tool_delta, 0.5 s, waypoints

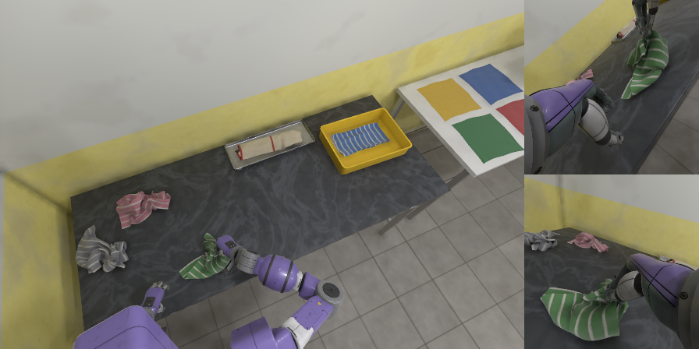R -183 1191 296, -39 92 -6, -46 -14 88, 0, tips 13 42 126, 21 46 124, 4 53 128, -13 47 122. L -387 1224 120, 1 100 8, -1 8 -100, 51, tips 15 -14 124, 21 -80 125, 4 -80 125, -12 -80 122. Base. Camera 1308, 0 87 49, 100 0 0

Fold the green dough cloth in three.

R500500500500500500500t508542478i497480489m501482491r500500500 L517445512496499479501t500500500i500500500m500500500r500500500 B500500500
